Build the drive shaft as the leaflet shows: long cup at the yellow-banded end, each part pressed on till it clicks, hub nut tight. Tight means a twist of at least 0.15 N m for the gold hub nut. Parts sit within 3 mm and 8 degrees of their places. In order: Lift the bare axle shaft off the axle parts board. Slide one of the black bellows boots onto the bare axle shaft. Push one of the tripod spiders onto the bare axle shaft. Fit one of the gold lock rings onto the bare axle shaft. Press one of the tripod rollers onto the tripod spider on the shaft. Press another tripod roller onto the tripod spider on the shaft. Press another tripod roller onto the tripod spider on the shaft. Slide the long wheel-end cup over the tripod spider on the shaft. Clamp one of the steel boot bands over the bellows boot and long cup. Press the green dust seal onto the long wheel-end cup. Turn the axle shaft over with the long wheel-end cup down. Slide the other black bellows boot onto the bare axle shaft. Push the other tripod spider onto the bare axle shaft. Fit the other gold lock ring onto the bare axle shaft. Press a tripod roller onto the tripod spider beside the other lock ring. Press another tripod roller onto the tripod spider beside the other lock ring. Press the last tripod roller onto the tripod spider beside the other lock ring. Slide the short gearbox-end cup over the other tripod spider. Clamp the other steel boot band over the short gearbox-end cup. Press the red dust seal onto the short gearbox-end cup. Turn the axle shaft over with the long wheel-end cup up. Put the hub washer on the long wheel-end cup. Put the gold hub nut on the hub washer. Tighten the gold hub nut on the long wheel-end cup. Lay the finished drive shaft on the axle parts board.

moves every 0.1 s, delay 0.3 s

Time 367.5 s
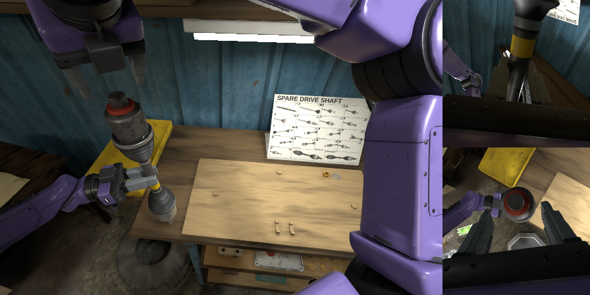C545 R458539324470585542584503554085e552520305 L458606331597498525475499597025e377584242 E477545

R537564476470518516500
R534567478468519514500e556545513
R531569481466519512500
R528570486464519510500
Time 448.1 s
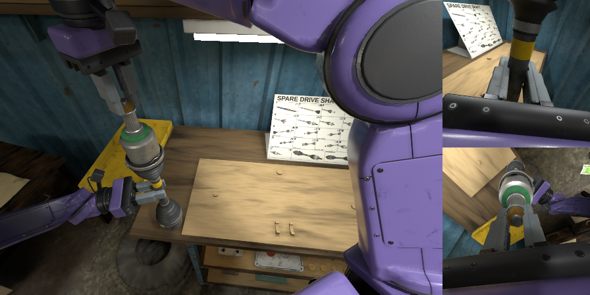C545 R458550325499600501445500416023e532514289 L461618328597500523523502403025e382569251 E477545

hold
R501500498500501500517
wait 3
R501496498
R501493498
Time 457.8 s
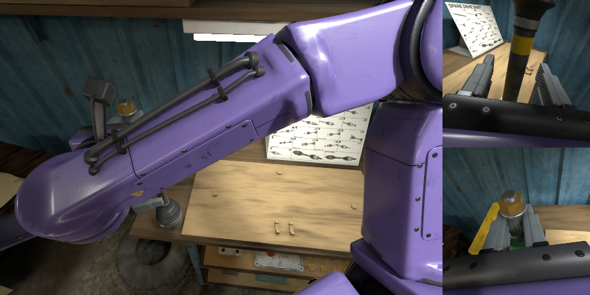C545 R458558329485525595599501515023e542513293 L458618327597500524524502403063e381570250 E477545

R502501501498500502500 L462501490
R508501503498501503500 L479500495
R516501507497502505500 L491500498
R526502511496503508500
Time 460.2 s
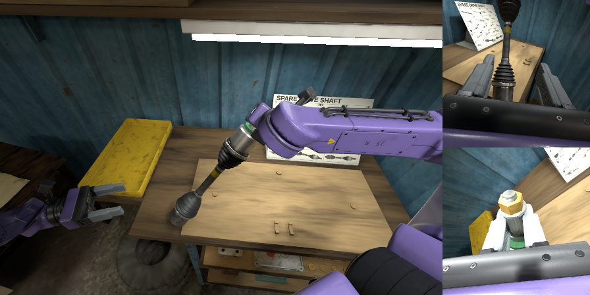C545 R526583358498556583580551469023e611558299 L434619321597500524524502403063e374570239 E477545

R531539513488506511500
R529540512488506511500
R527541511488506510500
R524541510489505510500
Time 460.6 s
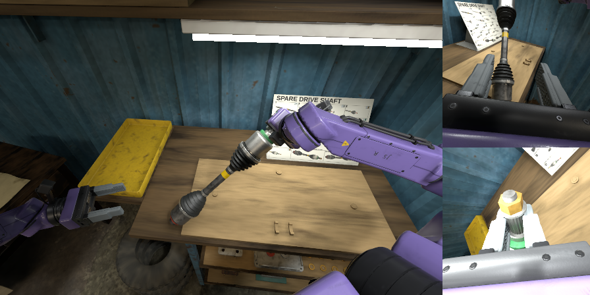C545 R542597365496567574569556454023e619578291 L434619321597500524524502403063e374570239 E477545

R523541509489505510500
R521542509490504510500
R520543508491503511500
R518543507493502511500
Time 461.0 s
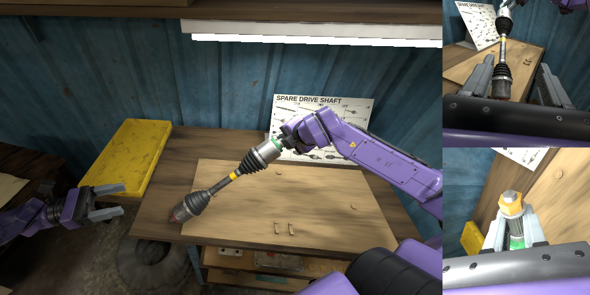C545 R553613370491577563558555440023e620590283 L434619321597500524524502403063e374570239 E477545

R516543505495501512500
R514541504496501512500
R512539503497501511500
R510535502498501510500
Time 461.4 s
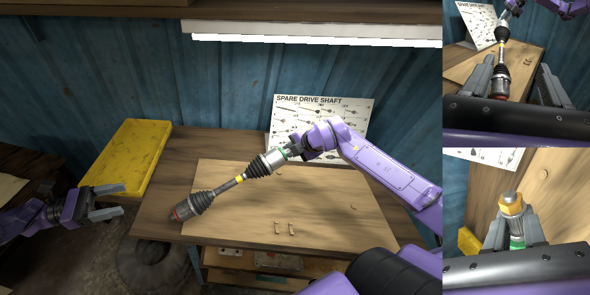C545 R561628373484583553549554431023e620598278 L434619321597500524524502403063e375570239 E477545

R507530502498501509500
R505524501499500508500
R504517501500500506500
R503512500500500505500
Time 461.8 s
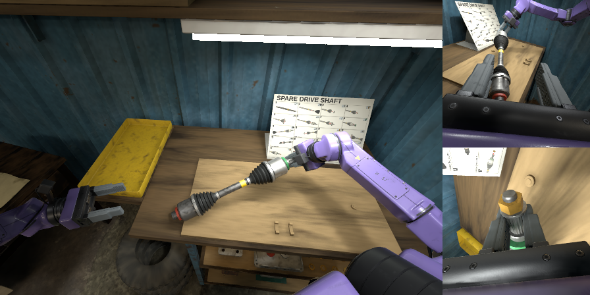C545 R568647376471583547540555427023e618606273 L434619321597500524524502403063e375570239 E477545

R501507500500501504500
R501506500500501504500
R501505500501500503500
R501504501501500503500
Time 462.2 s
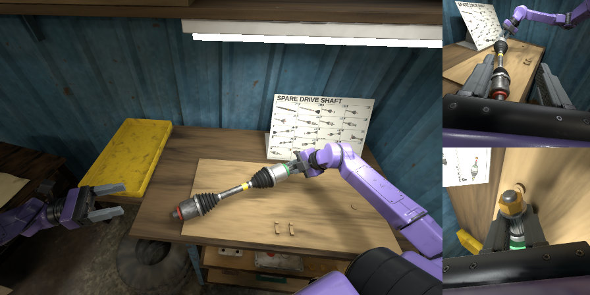C545 R570658377463582544535556425023e617610272 L434619321597500524524502403063e375570239 E477545

R501503501501500503500
R501504500501500503500
R501505500500501503500
R501505500500501503500
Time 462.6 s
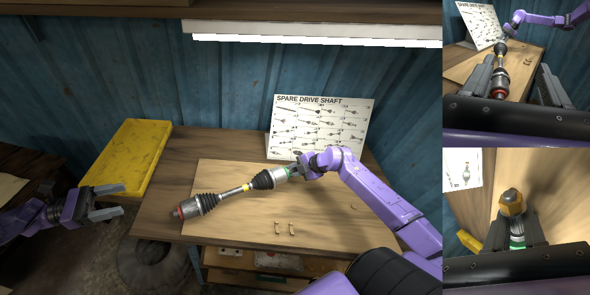C545 R571662377460581543533556424023e616612272 L434619321597500524524502403063e375570239 E477545

R501504500500501503500
R502504499501501503500
R501502499501501502500
R501500499501501502500
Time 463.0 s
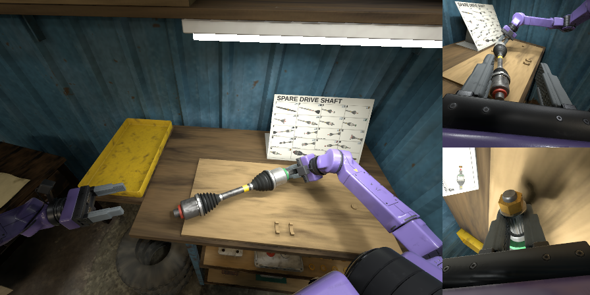C545 R571666377457580541531556423023e615614273 L434619321597500524524502403063e375570239 E477545

R501500499
hold
hold
R501500499499501501533
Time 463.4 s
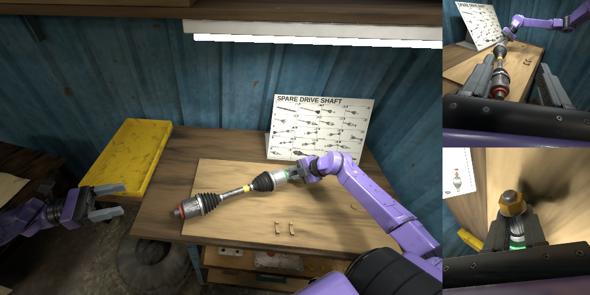C545 R572668378455579541529557423023e614615273 L434619321597500524524502403063e375570239 E477545

hold
hold
hold
hold
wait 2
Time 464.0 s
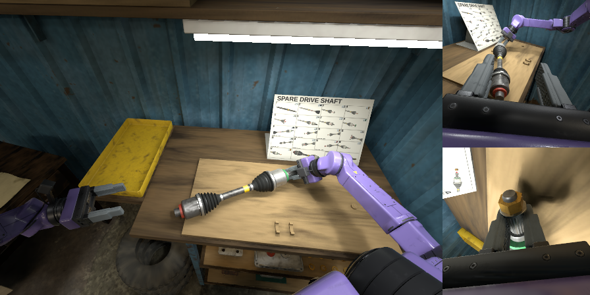C545 R572668378455579541529557423023e614615274 L434619321597500524524502403063e376570240 E477545

hold
R500500499
R501498498
R503495497
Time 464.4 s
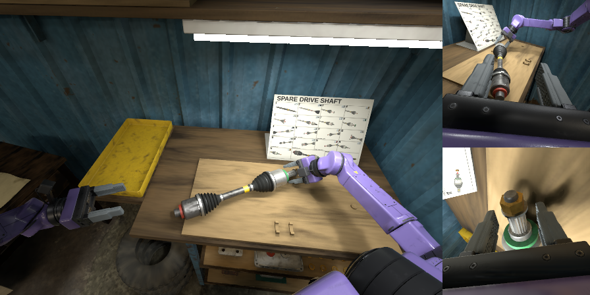C545 R572668378454579542528557423056e614615274 L434619321597500524524502403063e375570240 E477545

R508487493
R512479489
R516471486
R516465485
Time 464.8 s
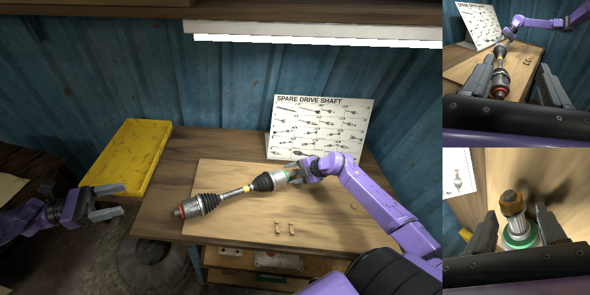C545 R572668378454579541528557423056e614615273 L434619321597500524524502403063e375570240 E477545

R515456486
R512449488
R510444490
R508445492
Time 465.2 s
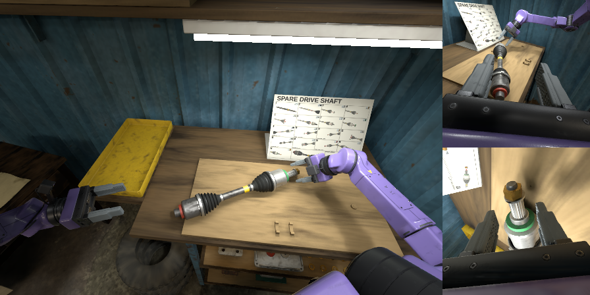C545 R577659373454578542528557423056e617612268 L434619321597500524524502403063e375570240 E477545

R506457495
R504473497
R502487498
hold
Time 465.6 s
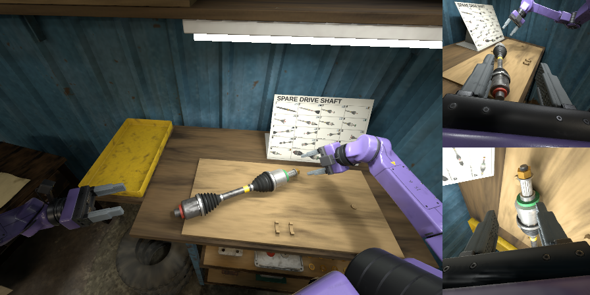C545 R581640370454579542528557423056e620607264 L434619321597500524524502403063e375570240 E477545

R500498500
hold
hold
hold
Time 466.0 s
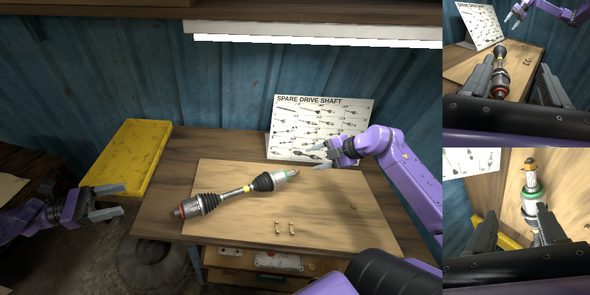C545 R582633369454579541528557423056e621605264 L434619321597500524524502403063e375570240 E477545

hold
R499501502
R499501503
hold
R499500501
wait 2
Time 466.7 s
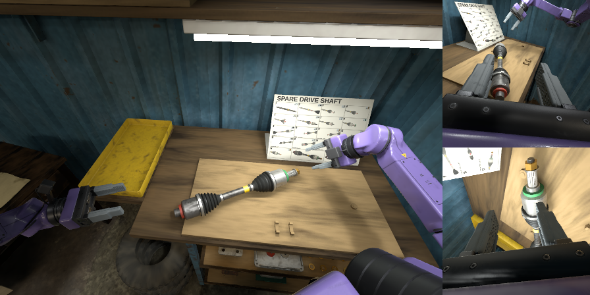C545 R582633369454579541528557423056e621605265 L434619321597500524524502403063e375570240 E477545

hold
hold
hold
hold
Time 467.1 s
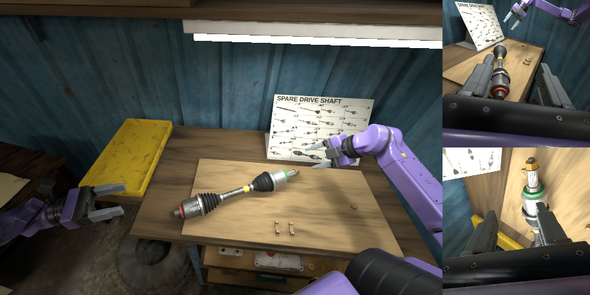C545 R582633369454579541528557423056e621605265 L434619321597500524524502403063e375570240 E477545

hold
hold
hold
hold
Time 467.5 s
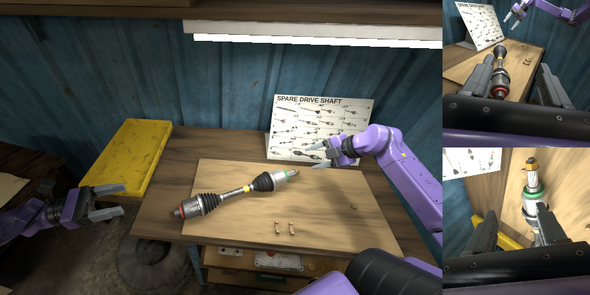C545 R582633369454579541528557423056e621605265 L434619321597500524524502403063e375570240 E477545

done
